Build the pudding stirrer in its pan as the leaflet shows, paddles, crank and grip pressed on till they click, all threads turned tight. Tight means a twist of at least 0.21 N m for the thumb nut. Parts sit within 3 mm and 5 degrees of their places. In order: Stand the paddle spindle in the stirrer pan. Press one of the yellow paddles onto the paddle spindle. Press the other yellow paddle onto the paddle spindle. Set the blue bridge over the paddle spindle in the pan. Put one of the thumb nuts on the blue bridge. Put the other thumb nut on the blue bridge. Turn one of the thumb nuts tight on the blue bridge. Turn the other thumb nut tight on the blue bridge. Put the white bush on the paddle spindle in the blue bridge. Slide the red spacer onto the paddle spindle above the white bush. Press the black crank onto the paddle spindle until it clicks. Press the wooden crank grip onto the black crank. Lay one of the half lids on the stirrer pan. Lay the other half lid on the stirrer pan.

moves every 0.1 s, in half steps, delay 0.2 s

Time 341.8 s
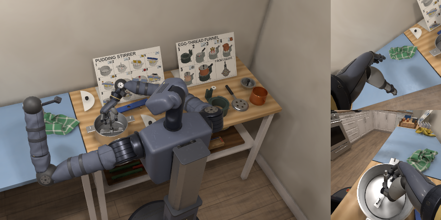C546 R448854558521585451408500460002t519534607i519556607m507545563r490543556l478542551e538819586 L378795509500600500545500411096t515512623i521394624m504394625r487393622l472396602e397814448

R501504502
hold
hold
R501496502
R502488499
R502488486
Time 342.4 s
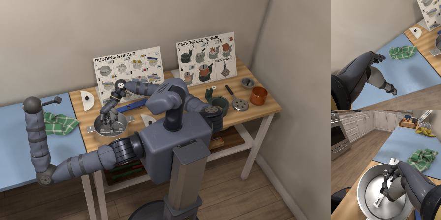C546 R448854558521585451408500460002t519534607i519556607m507545563r490543556l478542551e538819586 L378795509500600500545500411096t515512623i521394624m504394625r487393622l472396602e397814448

R501494474e502496503
R501502474e503500500
R501508482e502506499
R501516492e503510498
R502520499e502510496
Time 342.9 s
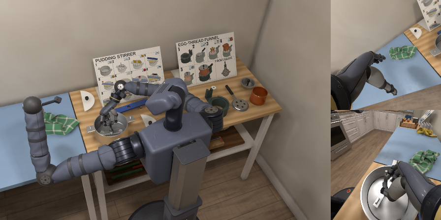C546 R448854553521585452408500460002t519534607i518557608m507545563r490543556l478542551e538820587 L378795509500600500545500411096t515512623i521394624m504394625r487393622l472396602e397814448

R501522502e502510496
R501520502e500508497
R501512504
R502504509t500506497i501495498
Rt500502499i500498499
